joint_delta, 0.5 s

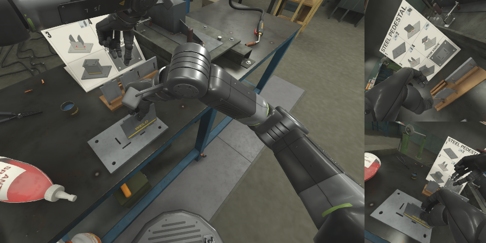R joints 75 17 -53 117 54 -86 45, 449 57 108, -8 24 -97, 78 62 9, 0, tips 15 40 125, 24 55 125, 6 54 126, -10 43 56, -22 42 51. L joints 125 7 -108 63 -102 99 -97, 641 102 166, -15 21 -97, -79 -61 -1, 36, tips 15 -21 124, 24 -72 125, 6 -73 125, -10 -40 66, -21 -39 60. Torso joints 135. Base. Head -8 42. Camera 181 -20 450, 56 -10 -82, -14 -99 3

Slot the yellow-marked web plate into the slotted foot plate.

R492460467515450498540501t502520492i498491496m499489494r500499500l500500500 L500499500499500500500501t500500500i500500500m500500500r500501500l500500501 B500500500
